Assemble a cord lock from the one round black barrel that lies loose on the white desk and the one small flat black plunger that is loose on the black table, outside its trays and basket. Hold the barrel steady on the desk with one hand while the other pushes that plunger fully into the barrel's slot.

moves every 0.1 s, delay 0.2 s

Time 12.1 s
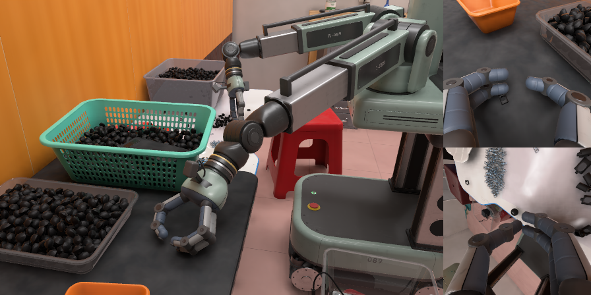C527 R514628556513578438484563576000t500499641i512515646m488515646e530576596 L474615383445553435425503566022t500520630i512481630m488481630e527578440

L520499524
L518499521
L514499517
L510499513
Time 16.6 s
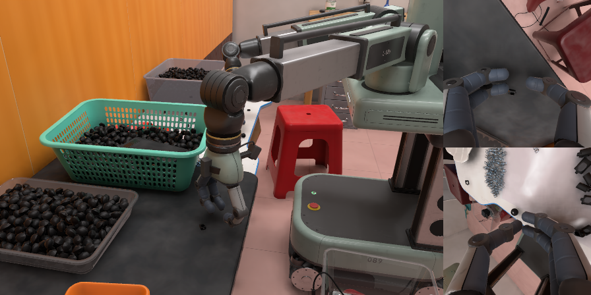C527 R514628556513578438484563576000t500499641i512515646m488515646e530576596 L497614401498600501555502417022t500520630i512481630m488481630e516553418

L489498499499470502500
L487499499499464503500
L486500498499462503500
L487500499500463503500
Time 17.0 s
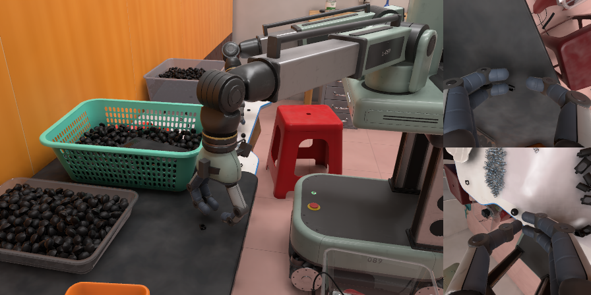C527 R514628556513578438484563576000t500499641i512515646m488515646e530576596 L495614401497600500574502433022t500520630i512481630m488481630e515553418

L488500499500468502500
L491501500500473502500
L493502500500480502500
L495503500500485502500
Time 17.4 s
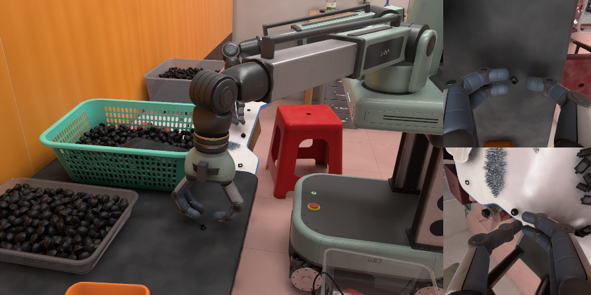C527 R514628556513578438484563576000t500499641i512515646m488515646e530576596 L490614400494600498595505470022t500520630i512481630m488481630e512553419

L497502500
hold
L500499501500499500500
hold
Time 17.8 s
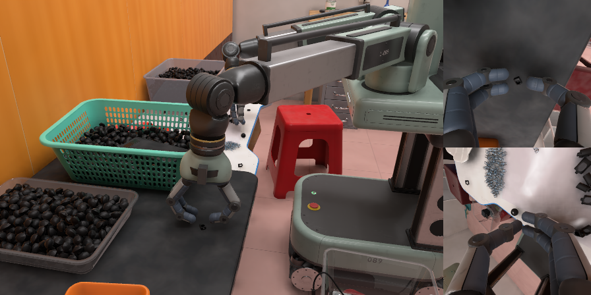C527 R514628556513578438484563576000t500499641i512515646m488515646e530576596 L488615400493600497599506486022t500520630i512481630m488481630e511554419

hold
L500499500
L500500500
L501501500
L501503499
L501504499500499500500
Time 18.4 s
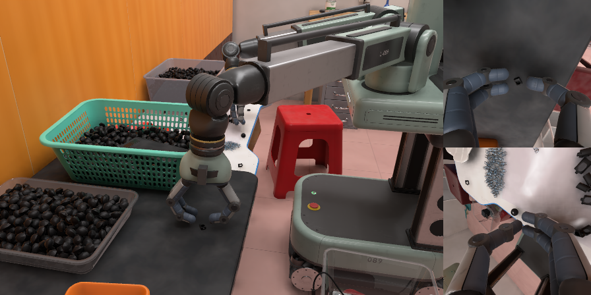C527 R514628556513578438484563576000t500499641i512515646m488515646e530576596 L488616400493600497599506487022t500520630i512481630m488481630e511555419

L501504499
L500504500
L500503501
L500503501
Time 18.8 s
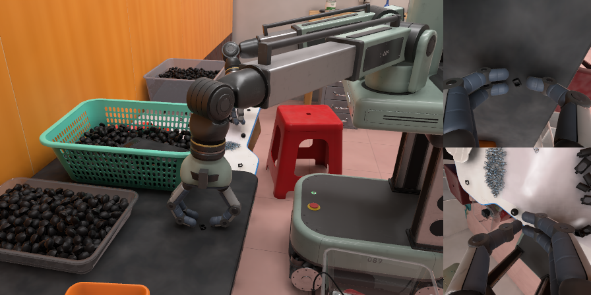C527 R514628556513578438484563576000t500499641i512515646m488515646e530576596 L489617399493600497599506487022t500520630i512481630m488481630e511556419

hold
L500499500
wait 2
L500499501
hold
Lt500501501
L500499501t500496501i500504501m500504501
L500499502
L500500503501501499500t500496500i500505500m500505500
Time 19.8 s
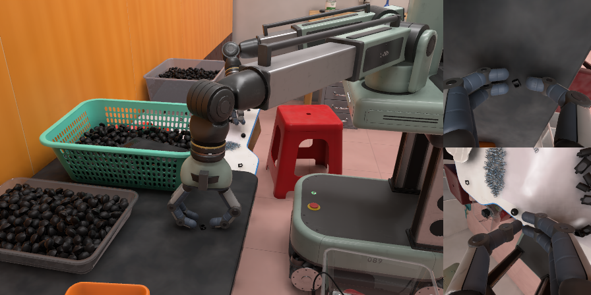C527 R514628556513578438484563576000t500499641i512515646m488515646e530576596 L489618399493600497599506488022t500520629i512481630m488481630e511557419

L500500503t500496500i500505500m500505500
Li500506500m500506500
Lt500497500i500505500m500505500
Lt500497500i500505499m500505499
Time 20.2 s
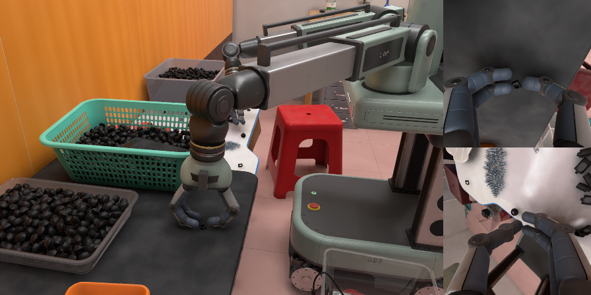C527 R514628556513578438484563576000t500499641i512515646m488515646e530576596 L489618400494600498599506487013t500515629i512486631m488486631e510557419

Lt500497500i500506499m500506499
Lt500497500i500505500m500505500
Lt500501500i500500499m500501500
Lt500500499i500499500m500500499
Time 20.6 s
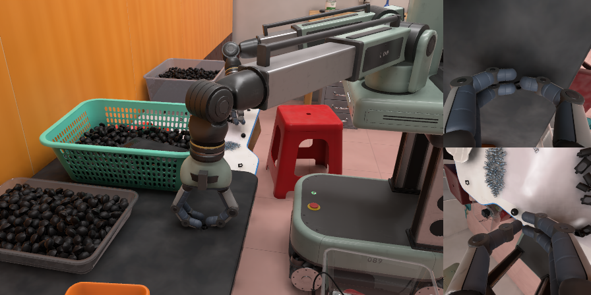C527 R514628556513578438484563576000t500499641i512515646m488515646e530576596 L489618400494600498599505487004t500512629i512491631m488491631e510557419

hold
Lt500498500i500501500m500502499
L501498502i500501500
L503497503500500499500
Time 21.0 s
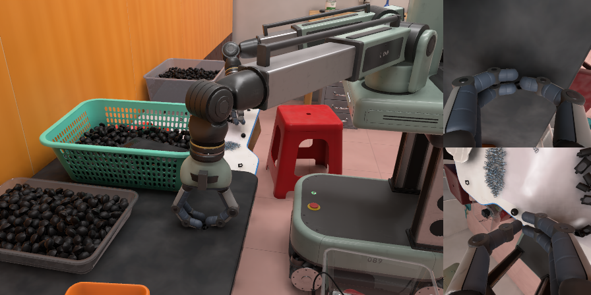C527 R514628556513578438484563576000t500499641i512515646m488515646e530576596 L489618400494600498599506487003t500512629i512493630m488491631e510557419

L505497505500500498500
L506498506501500498500
L506499506501500497500
L505500506
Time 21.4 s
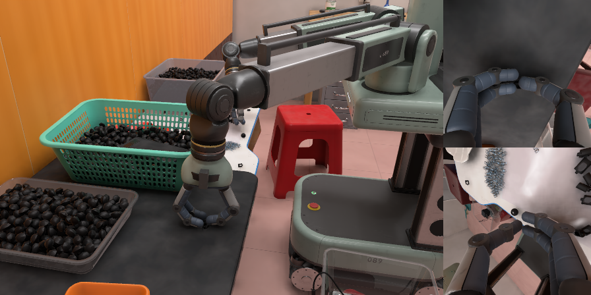C527 R514628556513578438484563576000t500499641i512515646m488515646e530576596 L489618400495600498599505487001t500511629i512494630m488491631e511556419

L504500504
L502501503500500499500
hold
hold
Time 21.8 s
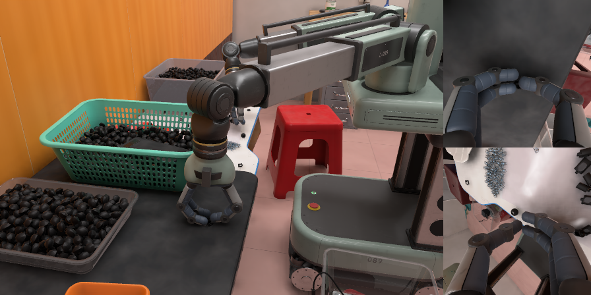C527 R514628556513578438484563576000t500499641i512515646m488515646e530576596 L491618402498600499599502487001t500511629i512494630m488491631e511556421

hold
Lm500501499
Lm500501500
Lt500502500i500498500m500498500
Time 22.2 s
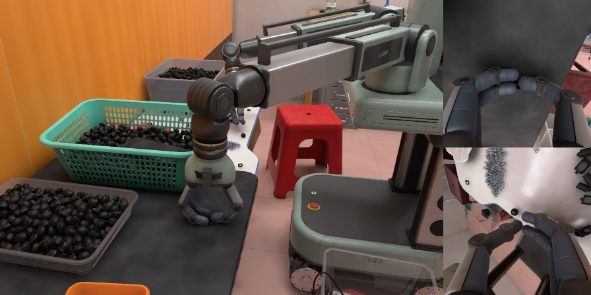C527 R514628556513578438484563576000t500499641i512515646m488515646e530576596 L492618403498600499599502487001t500511629i512494630m488492631e511557421

Lt500505500i500495500m500496500
Lt500510501i500489500m500489500
Lt500512502i500489501m500487500
Lt500511502m500488500
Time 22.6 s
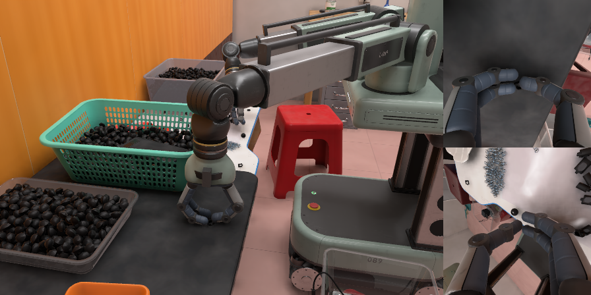C527 R514628556513578438484563576000t500499641i512515646m488515646e530576596 L492618403498600499599502487004t500513629i512492630m488490631e511557421

L501499501t500509502m500495500
Lt500507501i500498500m500501500
Lt500504501
Lt500502500
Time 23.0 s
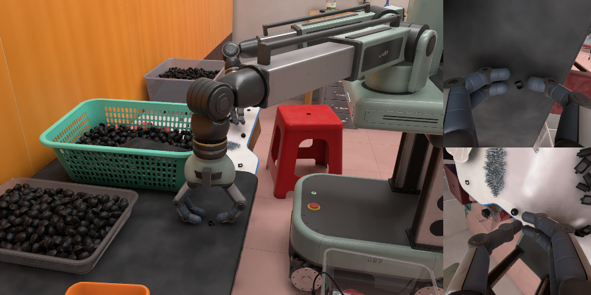C527 R514628556513578438484563576000t500499641i512515646m488515646e530576596 L492618403498600499599502487026t500523629i512482631m488478631e511557421

hold
L500499500t500499501
Lt500498500
Lt500497500i500501500m500501500
Lt500497500
hold
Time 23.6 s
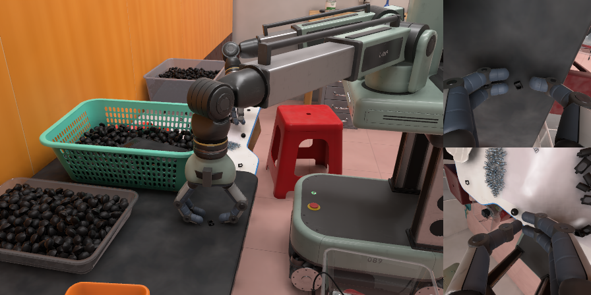C527 R514628556513578438484563576000t500499641i512515646m488515646e530576596 L492618403498600499599501487027t500525629i512481631m488480631e511557421

Lt500498500
Li500501500m500501500
L500499501500502500500
L500499501500503500500t500499500i500502500m500501500
Lt500499500m500501500
Lm500501500
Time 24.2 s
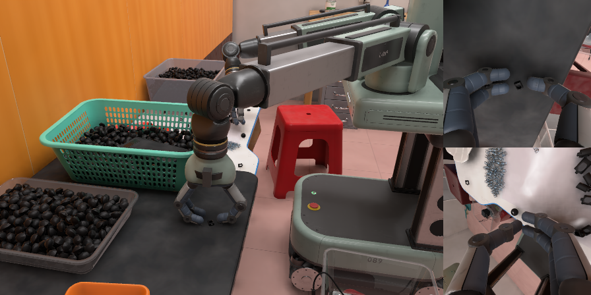C527 R514628556513578438484563576000t500499641i512515646m488515646e530576596 L492618403498600499599501486022t500522629i512482630m488482631e511557421

Lt500499500m500501500
Lt500499500i500501500m500501500
L500499500t500499500m500501500
Lt500499500m500501500
Lt500499500i500501500m500501500
Lt500499500m500501500
Lt500499500i500501500m500501500
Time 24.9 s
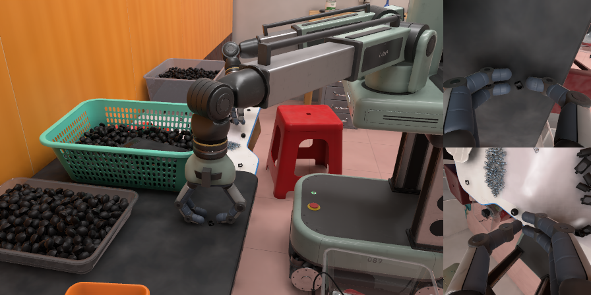C527 R514628556513578438484563576000t500499641i512515646m488515646e530576596 L492618403498600499599501484018t500520629i512485630m488484630e511557421

Lt500499500i500501500m500501500
Lt500499500m500501500
Lt500499500i500501500m500501500
Lt500499500m500501500
Lt500499500i500501500m500501500
Lt500499500m500501500
Lt500499500i500501500m500501500
Lt500499500
Lt500499500i500501500m500501500
Lt500499500i500501500
Lt500499500m500501500
Lt500499500i500501500
Lm500501500
Lt500499500i500501500
Lm500501500
Lt500499500i500501500
Lm500501500
Lt500499500i500501500
Lm500501500
Lt500499500i500501500
hold
